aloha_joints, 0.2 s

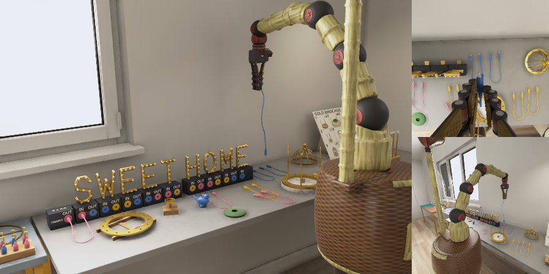R joints 7 27 9 64 -1 77 -6, 728 -87 461, 5 -2 -100, -1 -100 2, 10. Torso joints 244. Base. Camera -809 1232 671, 82 -53 -22, -55 -83 -3
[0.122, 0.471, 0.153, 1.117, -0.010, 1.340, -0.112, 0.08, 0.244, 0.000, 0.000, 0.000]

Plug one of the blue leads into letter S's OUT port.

[0.031, 0.413, 0.175, 1.182, -0.008, 1.317, -0.022, 0.00, 0.244, 0.000, 0.000, 0.000]
